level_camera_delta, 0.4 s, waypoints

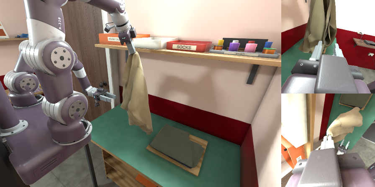R -43 99 737, 26 84 48, -9 51 -85, 3. L -187 411 776, 87 4 -49, -49 1 -87, 40. Base. Camera 717, 0 43 90, 100 -1 0

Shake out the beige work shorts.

R500499500500500500498 L500500500 B500500500
